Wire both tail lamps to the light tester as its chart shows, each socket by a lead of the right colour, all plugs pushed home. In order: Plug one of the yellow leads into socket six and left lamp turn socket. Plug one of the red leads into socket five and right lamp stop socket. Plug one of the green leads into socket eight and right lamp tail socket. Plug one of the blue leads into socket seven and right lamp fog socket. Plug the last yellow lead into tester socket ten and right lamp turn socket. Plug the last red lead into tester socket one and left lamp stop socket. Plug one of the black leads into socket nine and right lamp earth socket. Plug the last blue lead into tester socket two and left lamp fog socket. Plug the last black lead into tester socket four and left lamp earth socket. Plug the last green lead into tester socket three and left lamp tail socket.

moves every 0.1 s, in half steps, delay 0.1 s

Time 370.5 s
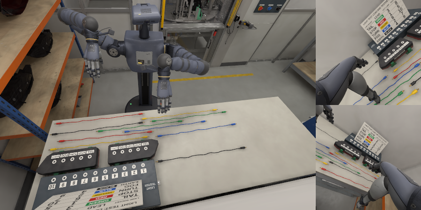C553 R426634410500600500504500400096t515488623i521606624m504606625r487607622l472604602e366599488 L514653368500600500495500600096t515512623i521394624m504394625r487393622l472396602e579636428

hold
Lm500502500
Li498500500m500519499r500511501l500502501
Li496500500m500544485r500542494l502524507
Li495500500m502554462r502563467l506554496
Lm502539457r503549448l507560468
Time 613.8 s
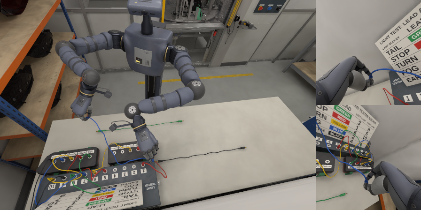C553 R421659344488599510454504411001t514537624i515560626m507545563r490543556l478541552e383615422 L502659294529589465465544583002t514465625i516443626m506455563r490457556l478458551e554621364

hold
hold
R502500500499500496500 L497502503499496504500
R501504498496498493500 L493504506496492509500
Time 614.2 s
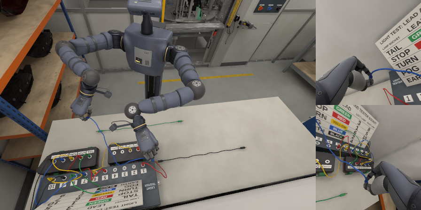C553 R421659344489599510454504411001t514537624i515560626m507545563r490543556l478541552e383615422 L503659294529589465465544583002t514465625i516443626m506455563r490457556l478458551e554621364

R503508493493498487500 L487506507493488516500
R504508491492498481500 L482508510492482520500
R506510490489498478500 L478510513491478525500
R506512488488496476500 L476510514490478527500
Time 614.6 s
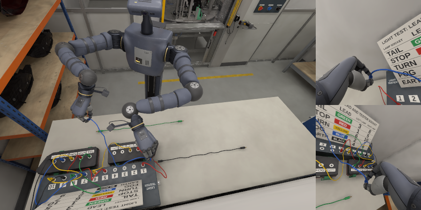C553 R423660343500600504456504410001t514537624i515560626m507545563r490543556l478541552e381617424 L499661296521591463450542576002t514465625i516443626m506455563r490457556l478458551e552623363

R506512488488496476500 L478512513490476527500
R506510490488496476500 L478512513489476525500
R508512490489496478500 L478512513489476525500
R507514488489498478500 L476510514490478527500
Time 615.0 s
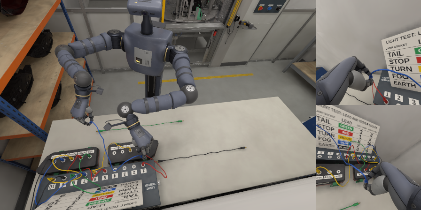C553 R425663340518598496460503409001t514537624i515560626m507545563r490543556l478541552e376624427 L494663298510591459430536562002t514465625i516443626m506455563r490457556l478458551e547628363

R506512488488498476500 L479512515490478527500e484514500
R506512488488496476500 L479512515490476527500
R506514490488496476500 L478512513490476527500
R506514488490498476500 L476512514490478527500
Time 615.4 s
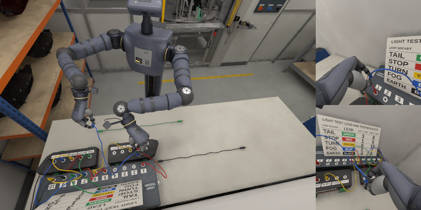C553 R427666337535593488462502407001t514537624i515560626m507545563r490543556l478541552e373630431 L488666301499588452414523545002t514465625i516443626m506455563r490457556l478458551e543632363

R507514488488498476500e489522515 L477512516490478527500
R507514488489496478500e491524514 L478514513490478527500
R507516486491496479500t500509497i502489497 L481520508491480523500
R506522482492498481500t500508497i502490497 L486528501492482518500
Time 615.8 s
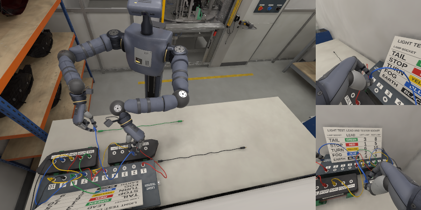C553 R429669334550585482465501406001t514537624i515560626m507545563r490543556l478541552e371636434 L483668304490583445404507529002t514465625i516443626m506455563r490457556l478458551e539637363

R507532478493500489500 L492548492495488513500
R508538472497500495500i501491497 L498562482498494509500e495528505
R507540470 L505568476e495526505
R506538472 L505570476t502489497l500500501e491528506
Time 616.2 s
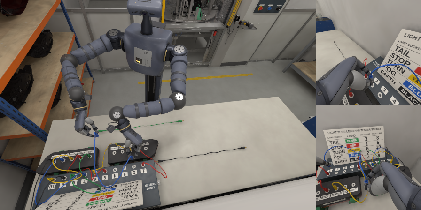C553 R430676328557580480466501406001t513536624i516559626m507545563r490543556l478541552e373642433 L482680301487580441402499520002t514465625i516443626m506455563r490457556l478458551e536643364

R506530480 L502560483t502488496i502511496e491526506
R502518489 L502546491t502486495i502513495e493520504
R499508496 L501528498t502488496i502511496l500500499
L502514500t502491497i502508497
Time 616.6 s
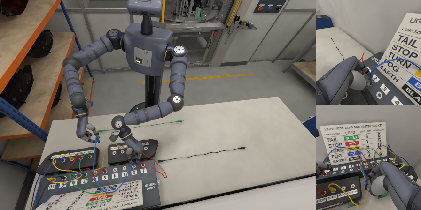C553 R431681324557580480466501406001t513536624i516559626m507545563r490543556l478541552e376645430 L482692298487580441402500520001t514465624i516442626m506455563r490457556l478458552e535649365

Ll501500500
R502498500 Li501509497
Lt501492498
hold
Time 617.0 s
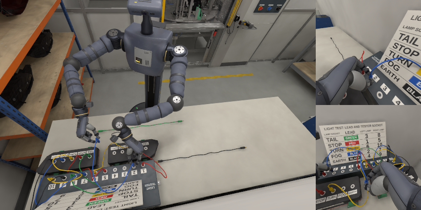C553 R431682324557580480466500406001t513536624i516559626m507545563r490543556l478541552e376645430 L482693298487580441402499521001t515465624i516442626m506455563r490457556l478458551e535650366

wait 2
L500500500
R500498502
hold
Rt502509497
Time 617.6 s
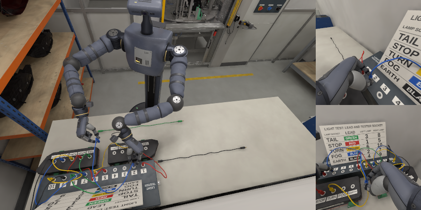C553 R431681324557580480466500406001t513536624i516559626m507545563r490543556l478541552e376645430 L482693298487580441402499521001t515465624i516442626m506455563r490457556l478458551e535650366

hold
hold
L500502500
L500506500
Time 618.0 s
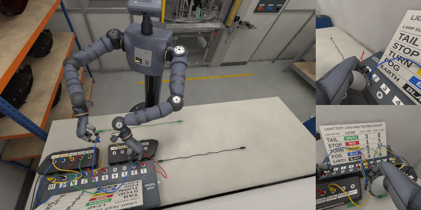C553 R431681324557580480466500406001t514536624i516559626m507545563r490543556l478541552e376645430 L482693298487580441402499521001t515465624i516442626m506455563r490457556l478458551e535650366

L498512500
L498514500
L500512500
L500508500498500500500
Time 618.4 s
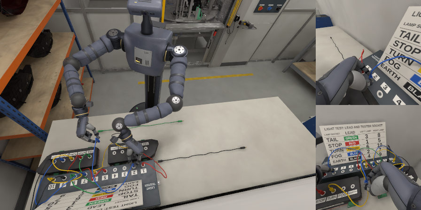C553 R431681324557580480466500406001t514536624i516559626m507545563r490543556l478541552e376645430 L482696298487580441402500521001t515465624i516442626m506455563r490457556l478458551e534651366

hold
hold
hold
L500506500t500489497i502511497m500500501
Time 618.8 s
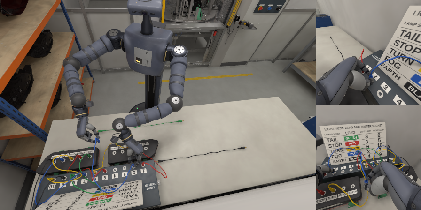C553 R431681324557580480466500406001t514536624i516559626m507545563r490543556l478541552e376645430 L482696298487579441402500521001t515465624i516442626m506455563r490457556l478458551e534651366

L500510500t501484494i503516494
L500514500t502479492i504521492
L500520500t502475490i504525489
L502522500t503473489i501528486m500500499
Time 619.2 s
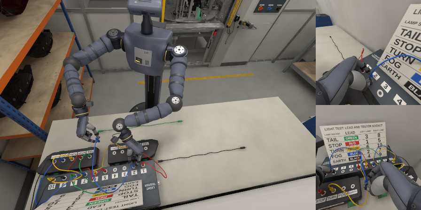C553 R431681325557580479466500406001t514536624i516559626m507545563r490543556l478541552e376645430 L482698298487579440402499521000t515463624i524443626m506455564r490457556l478458551e534652366

L503524497t504471487i498530484
L503530497t506468484i504534480
L502532500t506466483i506536480
L500532498
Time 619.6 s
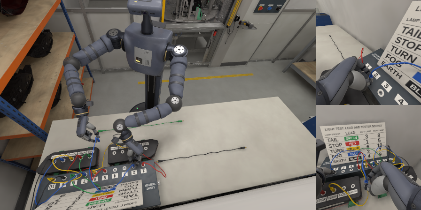C553 R431681325557580479466500406001t514536624i516559626m507545563r490543556l478541552e376645430 L482700298487579440402499521000t513463624i517443626m506455563r490457556l478458551e533653367

L500530498
L501532498
hold
hold
L501524498
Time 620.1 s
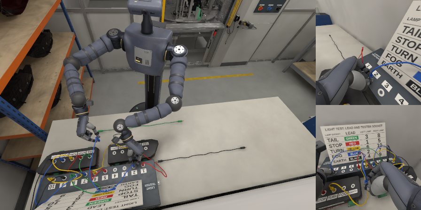C553 R431681325557580479466500406001t514536624i516559626m507545563r490543556l478541552e376645430 L482700298487578439402499521000t514462624i517443626m506455563r490457556l478458551e533654367

L501518498504500499500
L501508498502500500500t504475489i504527486m500500502r500501501l500501501
L502500500500500500500t502492497i501510495m500501507r500503504l501503503
L500496500t501504500i499497499m500501506r500502508l501502507e501490498
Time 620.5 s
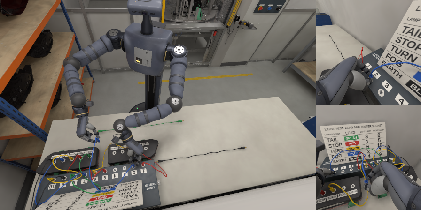C553 R431681324557580480466500406001t514536624i516559626m507545563r490543556l478541552e376645430 L482700298487578439402499521000t514463624i517443626m507455564r490458557l478459552e534654367

L500492502t501506501i498495500m500501508r500501507
L501484506t501506501i498495500l500500504
L502478510i499497500r500500502l500500502
R506500499 L505466513t500501500i500499500
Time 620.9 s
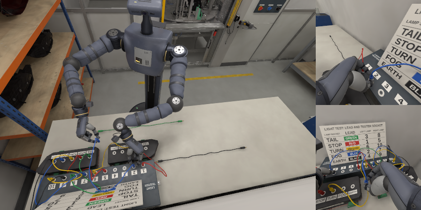C553 R431681324557580480466500406001t514536624i516559626m507545563r490543556l478541552e376645430 L482697299487578439402499521007t515469624i515437625m507457573r490460565l479461559e535652366

R512502497 L504452518501502496500t500499500i500501500m500500501r500500501
R530504497t501508498 L505440521506508490500
R549506497 L503436522513512485500
R567508497 L503434520516516480500e508452490
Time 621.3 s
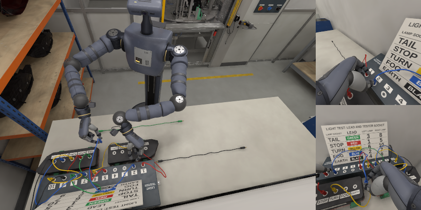C553 R436682324557580480466500406001t514536624i516559626m507545563r490543556l478541552e377645428 L483686303488581442403504525006t515469624i515438625m507457574r490460566l479461559e538648365

R577512495 L503432520519520475500
R576514493e538508469 L503434520519520475500
R570514492e538506471 L503438522519520475500e501442494
R557516491 L503446532519520475500
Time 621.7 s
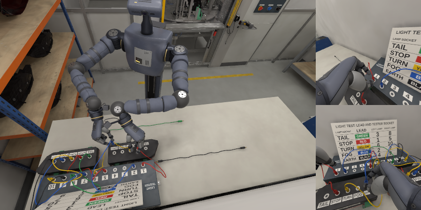C553 R452685322557580480466500406001t514536624i516559626m507545563r490543556l478541552e385648422 L484672308496589455410516540006t515469625i515438625m507457574r490460566l479461559e539638363

R543524490e521508491 L504454544519520475500e504410499
R528528487e527516485 L505466550519518475500e503402503
R515530486e524520490 L507472550517516478500e502420508
R510534490 L505484540513512485500e497448507
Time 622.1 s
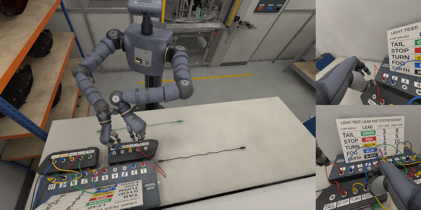C553 R460690319557580480466501406001t514536624i516559626m507545563r490543556l478541552e392650417 L486663318508594467421526555006t515469625i515438625m507457574r490460566l479461559e540620363

R507532494 L503490524508508490500e497470505
R503522497 L502496510505504495500e499486502
R500514498
R500506500
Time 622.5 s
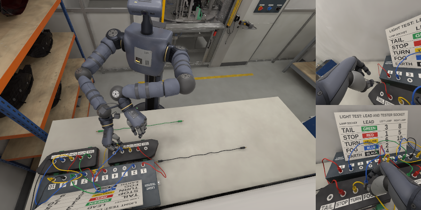C553 R462696318557580480466500406001t514536624i516559626m507545563r490543556l478541552e395653417 L487661323513595472426528561006t515469625i515438625m507457574r490460566l479461559e540612364

hold
hold
hold
R498504500
R496508499
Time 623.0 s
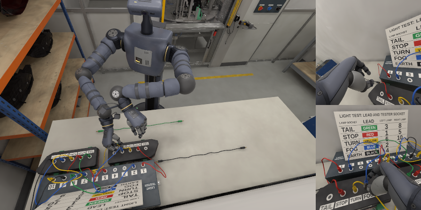C553 R462696318557580480466500406001t514536624i516559626m507545563r490543556l478541552e395654417 L487661323513595472426528561006t515469625i515438625m507457574r490460566l479461559e540612364

R496512499
R498514499
R498512499
R500510500
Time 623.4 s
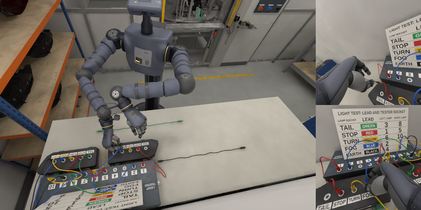C553 R461699318557580480466500406001t514536624i516559626m507545563r490543556l478541552e395655417 L487661323513595472426528561006t515469625i515438625m507457574r490460566l479461559e540612364

hold
Rt501510497i501490497
Rt502511497i502489496
Rt501510497i501490497l501501499 L500500500
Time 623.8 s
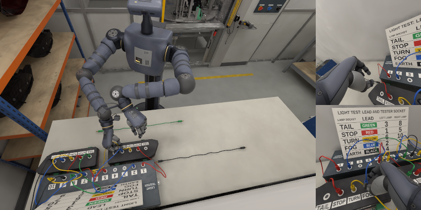C553 R461700318557580479466500406001t515536624i516559626m507545563r490543556l478541552e396656417 L487661323513595472426528561006t515469625i515438625m507457574r490460566l479461559e540612364

Rt501512496i502488496
R500498500t501514495i502486495m499500499
R500492500t501515495i503485494
R502492500t501513496i502486495
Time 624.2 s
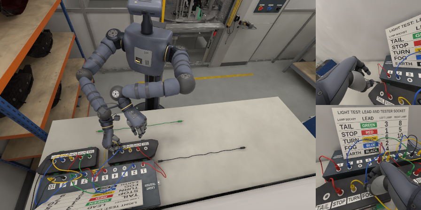C553 R461699318557580480466500406000t515536624i516559626m506545563r490543556l478542551e396656417 L487661323513595472426528561006t515469625i515438625m507457574r490460566l479461559e540612364

R504494499t501508498i502492498r500500499
R504500499
R504504499m500500501r500500501
R502506500i501490497r500500501l500499501
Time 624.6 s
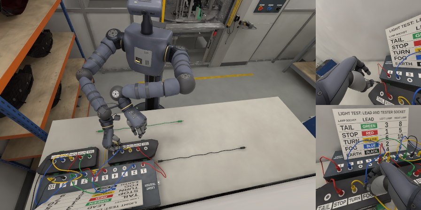C553 R461699318557580480466500406001t515536625i517559626m506545563r490543556l478542551e396655417 L487661323513595472426528561006t515469625i515438625m507457574r490460566l479461559e540612364

R500508500
Rt501511497i501489496
Rt500513496i501487495r500500499
Rt501514495i502486495m500500499l500501499
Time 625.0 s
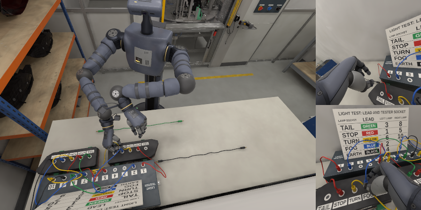C553 R462699318557580479466500406001t516536625i516558626m506545563r490543557l478541552e396656417 L487661323513595472426528561006t515469625i515438625m507457574r490460566l479461559e540612364

Rt501516494i503484494
Rt501518493i503482493
R500500502
R499496502
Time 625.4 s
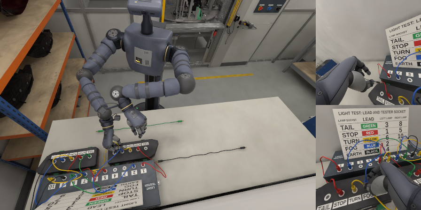C553 R462699318557580479466500406000t516537624i516558626m506545563r490543556l478542551e396656417 L487661323513595472426528561006t515469625i515438625m507457574r490460566l479461559e540612364

hold
R496500499t501513496i502487496
R496504501t501508498i502491498
R498508500i502491497
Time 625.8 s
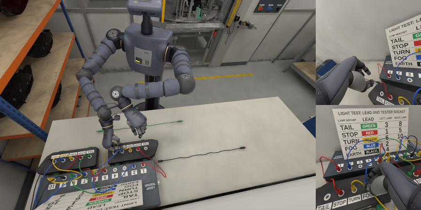C553 R461699318557580480466500406000t515537624i516559626m506545563r490543556l478542551e396655417 L487661323513595472426528561006t515469625i515438625m507457574r490460566l479461559e540612364

Rm500500501l501500501
Rt500510497i501490497
L500500500
hold
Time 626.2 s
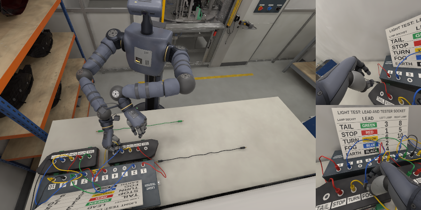C553 R461700318557580480466500406001t516536625i516559626m506545563r490543556l478542551e396656417 L487661323513595472426528561006t515469625i515438625m507457574r490460566l479461559e540612364

R500502500t501513496i502486495r500500501l500499500
R500506500t502521492i504479491m500499501l500499501
R500510500t503530486i506470485
R500514500t503534484i503467482l501500500
R500518500t504536482i501465480m500501499r500500499
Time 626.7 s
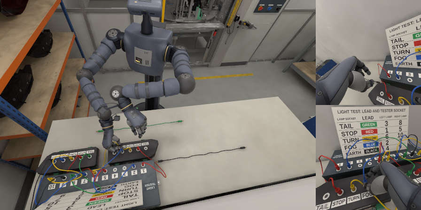C553 R461700318557580480466500406000t516537624i522557626m506544564r490543557l478541552e396656417 L487661323513595472426528561006t515469625i515438625m507457574r490460566l479461559e540612364

R500524500l500501499
R500524500
R500530500t504536481
R500536500
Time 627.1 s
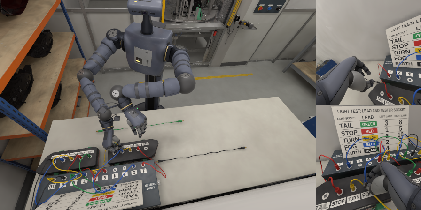C553 R461702318557579479466499406000t516537624i517557626m506545563r490543556l478542551e396657418 L487661323513595471426528561006t515469625i515438625m507457574r490460566l479461559e540612364

R500538500
R500540498
hold
hold
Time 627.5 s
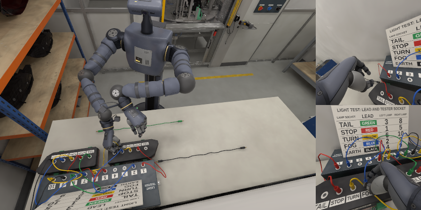C553 R461703318558579478466499406000t516538624i517557626m506545563r490543556l478542551e397659418 L487661324513595471426528561006t515469625i515438625m507457574r490460566l479461559e540612364

hold
R500532498
R500528498
R500524498
R502514500502500501500t503532484i506468483l500499500e500498498
R502504500500500500500t501518493i503481492m500500502r500499502l501498502e496494499
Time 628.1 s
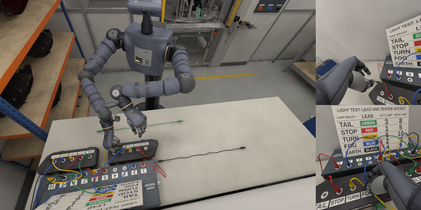C553 R461703318557579478466499406000t516538624i517557626m506545563r490543556l478542551e396659418 L487661324513595471426528561006t515469625i515438625m507457574r490460566l479461559e540612364

R502496500t499500499i500498498m500499506r500498507l501498506
R502492501t499494500i499505500m500499506r500498509l501498507
R502486501t498494500i496505500m500500506
R497482503t499495500i498504500m500500503r500499503
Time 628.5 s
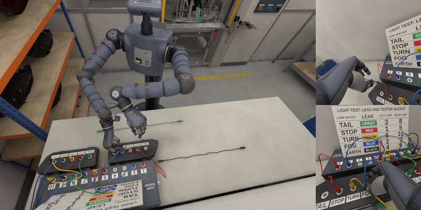C553 R461703318557579479466499406002t516535624i517560625m506544568r490540563l479539557e395658418 L487661323513595472426528561006t515469625i515438625m507457574r490460566l479461559e540612364

R489478505t500498500i499501500m500500502r500500501l500500501
R483466506m500500502l500500501 L500500498e499490502
R475460508501500506500t500501500i500499500m500500502 L503500493503504495500e499488502
R468460512505500513500 L509500488504508491500
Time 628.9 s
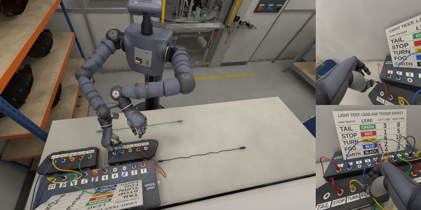C553 R459697319557579478466499406008t515530624i515563626m506544572r490540566l479539559e393655419 L487661323513595472426528561006t515469625i515438625m507457574r490460566l479461559e540611364

R462464513509502522500m500499501 L515502478505512487500
R458472514511502528500m500499501 L519504469509516484500
R454478513514502532500 L523510466510520481500
R452480513514502534500 L519522469510522479500
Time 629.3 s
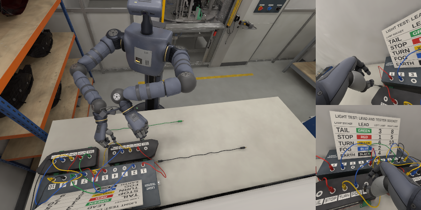C553 R450690322544588482465499406007t515531624i515562626m506543574r490540566l479539559e389647419 L490662318520595475434532568006t515469625i515438625m507457574r490460566l479461559e541610365

R452478515514502534500 L518532469509522477500
R452478515514502534500e500452492 L518538471511524475500e498504499
R454478513514502534500 L518540471511524475500
R454480513514502534500 L516542472511524477500
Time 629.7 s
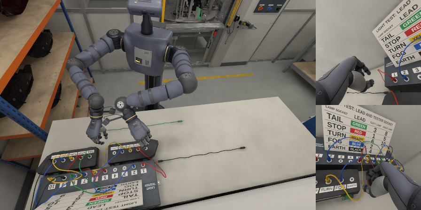C553 R438685326521597491463500407006t515531624i515562626m506543574r490540566l479539559e388637417 L495668311532592478453536581006t515469625i515438625m507457574r490460566l479461559e542611364

R456482514514502534500 L516542474511524477500
R458482514512502532500 L517540476509522477500
R463484511510502524500 L513534478508518482500
R475488508508502517500 L509522486506512488500
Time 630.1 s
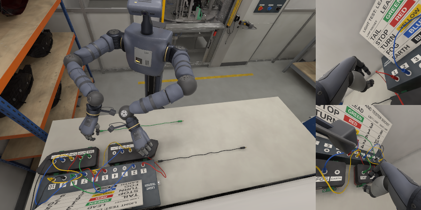C553 R428681329496600501462499408006t515531624i515562626m506543574r490540566l479539559e389630416 L499677305545587479475535590006t515469625i515438625m507457574r490460566l479461559e542614364

R487494505505500511500 L504510493503508493500
L501504498
hold
R500500500
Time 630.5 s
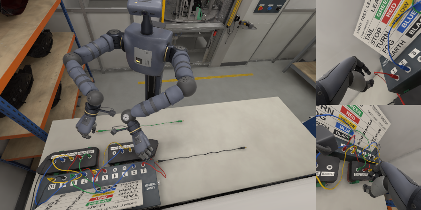C553 R424680330487599505461499408006t515531624i515562626m506543574r490540566l479539559e390627415 L500680303549584478483534593006t515469625i515438625m507457574r490460566l479461559e542616364

hold
hold
hold
R500502500
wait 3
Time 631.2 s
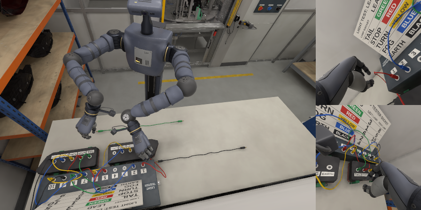C553 R424680330487599505461499408006t515531624i515562626m506543574r490540566l479539559e390628415 L500680303549584478483534593006t515469625i515438625m507457574r490460566l479461559e542616364

B497500500
B487500500
B474500500
B462500500
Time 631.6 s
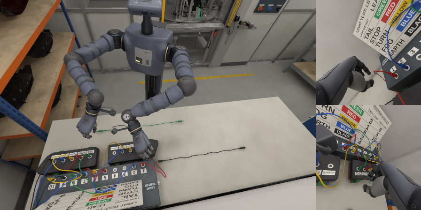C553 R424681332487599506461500408006t515531624i515562626m506543574r490540566l479539559e391628418 L501681305549585478483533593006t515469625i515438625m507457574r490460566l479461559e543616366

B451500500
B444500500
B440500500
L500498502500500500500 B439500500
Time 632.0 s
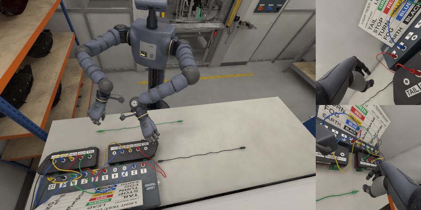C553 R432680355487599505461499408006t515531624i515562626m506543574r490540566l479539559e397627437 L509680327549584478483534593006t515469625i515438625m507457574r490460566l479461559e550615385

B442500500
B448500500
B457500500
L500500500 B468500500
